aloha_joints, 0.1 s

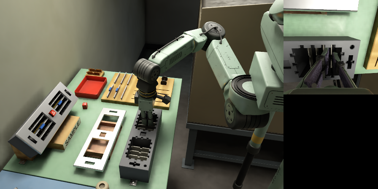R joints 74 108 -78 132 109 -90 60, 564 -39 28, 0 -7 -100, 0 -100 7, 10. Torso joints 585. Base. Camera 428 666 706, 18 -78 -61, -98 -21 -2
[1.286, 1.883, -1.358, 2.309, 1.906, -1.573, 1.046, 0.09, 0.585, 0.000, 0.000, 0.000]

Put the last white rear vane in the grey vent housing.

[1.292, 1.894, -1.324, 2.297, 1.936, -1.594, 1.039, 0.14, 0.585, 0.000, 0.000, 0.000]
